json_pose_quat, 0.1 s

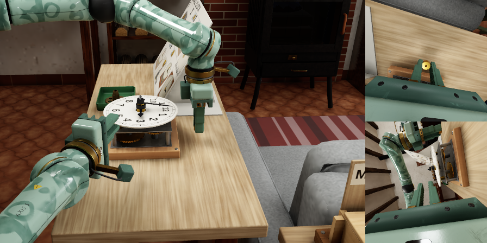R 446 -1 910, 33 94 1, -1 1 -100, 14. L 640 139 828, 1 0 -100, 3 -100 0, 19. Base. Camera 533 -768 1304, 7 89 -46, 100 -7 1
{"right": {"position": [0.446, -0.001, 0.910], "rotation": [0.701, -0.694, 0.122, -0.114], "gripper": 0.014}, "left": {"position": [0.640, 0.139, 0.828], "rotation": [0.002, -1.000, -0.016, -0.003], "gripper": 0.019}, "base": [0.000, 0.000, 0.000]}

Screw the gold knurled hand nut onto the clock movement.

{"right": {"position": [0.446, -0.001, 0.909]}, "left": {"position": [0.631, 0.140, 0.861], "rotation": [0.003, -0.998, -0.055, -0.003], "gripper": 0.000}}
